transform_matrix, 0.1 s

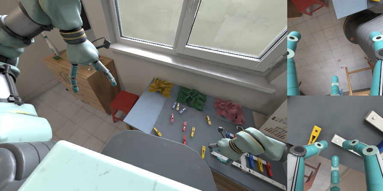R 310 -346 60, 0 -2 -100, -21 -98 2, 36, tips 0 -26 147, 22 13 147, -22 12 147. L 340 299 419, 0 0 -100, 0 -100 0, 142, tips 0 82 147, 71 -41 147, -71 -41 147. Base. Camera 99 21 680, 62 18 -76, 28 -96 0
right matrix: 0.978 -0.206 -0.002 0.310 -0.206 -0.978 -0.016 -0.346 0.001 0.016 -1.000 0.060; gripper: 0.036; thumb: 0.000 -0.026 0.147; index: 0.022 0.013 0.147; middle: -0.022 0.012 0.147
left matrix: 1.000 0.000 -0.002 0.340 0.000 -1.000 -0.001 0.299 -0.002 0.001 -1.000 0.419; gripper: 0.142; thumb: 0.000 0.082 0.147; index: 0.071 -0.041 0.147; middle: -0.071 -0.041 0.147
base: 0.000 0.000 0.000

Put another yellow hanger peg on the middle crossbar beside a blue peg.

right matrix: 0.980 -0.198 0.009 0.296 -0.198 -0.980 0.033 -0.298 0.003 -0.034 -0.999 0.047; index: 0.023 0.013 0.147; middle: -0.023 0.013 0.147
